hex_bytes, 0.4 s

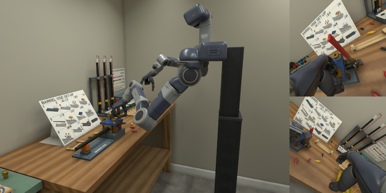R 16 226 1398, 0 100 1, -93 0 37, 69, tips 15 5 125, 24 89 126, 6 89 126, -10 40 66, -21 39 59. L -173 381 1192, 0 100 -1, 99 0 -12, 14, tips 17 -26 107, 17 -65 108, 7 -45 63, -10 -43 56, -22 -42 51. Base. Camera 501, 0 20 98, 100 2 0

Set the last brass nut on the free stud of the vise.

8008008008008008004828008008008008008008008008008008008008008008008067F48217FE803BEBFFF800800800800800800800800800800800800800800800800800800
